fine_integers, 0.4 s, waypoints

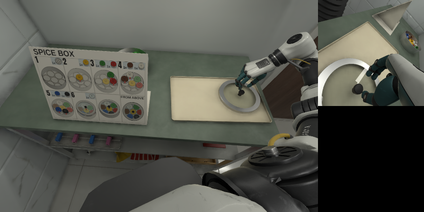R 347 -583 85, 1 1 -100, 25 97 1, 33, tips 15 23 124, 24 71 126, 6 70 125, -10 40 66, -21 39 59. Base. Camera 97 -34 591, 48 -22 -85, -37 -93 3
34692,-58276,8464,3940,31084,114,3266,1453,2301,12422,2351,7088,12567,611,7046,12495,-978,4032,6594,-2114,3861,5915,0,0,0

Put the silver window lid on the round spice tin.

34103,-59174,6944,3781,31151,-23,3271,1468,2307,12423,2347,7084,12569,609,7052,12492,-984,4036,6594,-2085,3863,5915,-1,-6,-3
